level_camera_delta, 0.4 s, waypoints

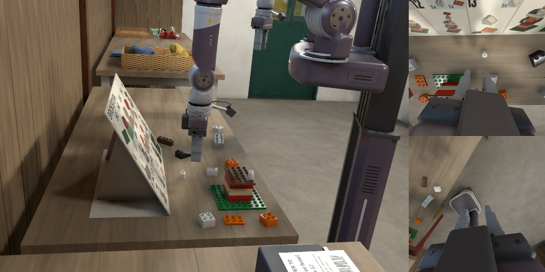R 248 202 1656, 0 100 1, 54 0 84, 37. L 8 436 1013, 0 100 0, 4 0 100, 31. Base. Camera 525, 2 35 94, 100 -7 0

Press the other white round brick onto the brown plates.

R500500500500500500500 L469532520500484501500 B500500500
